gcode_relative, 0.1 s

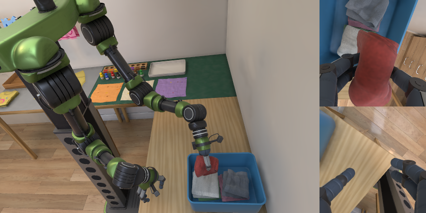R 326 -340 187, 0 0 -100, -77 -64 0, 60, tips 0 -39 145, 12 38 147, -12 38 147. L 560 -239 240, 11 -19 -98, 18 -96 21, 25, tips 0 20 146, 12 -21 147, -12 -23 147. Base. Camera 542 -756 1062, -18 73 -66, 98 9 -17

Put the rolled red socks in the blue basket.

T1 G91 G1 X0.0 Y0.0 Z0.0 A0.0 B0.0 C0.0 S60.2
T2 G91 G1 X0.9 Y-12.2 Z-5.3 A-0.2 B-0.1 C-0.1 S22.5
